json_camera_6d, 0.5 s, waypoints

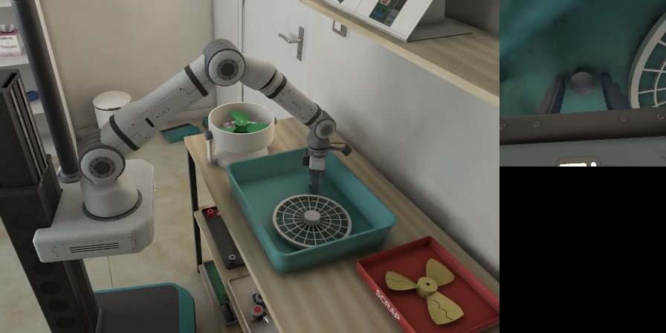R 213 56 1384, -1 82 58, -13 57 -81, 48. Base. Camera 866, 2 -82 -58
{"arm": {"position": [0.213, 0.056, 1.384], "rotation": [0.992, 0.081, -0.098, -0.127, 0.571, -0.811], "gripper": 0.048}, "base": [0.000, 0.000, 0.000]}

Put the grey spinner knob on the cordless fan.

{"arm": {"position": [0.214, 0.057, 1.385], "rotation": [0.992, 0.080, -0.100, -0.127, 0.572, -0.810], "gripper": 0.009}, "base": [0.000, 0.000, 0.000]}
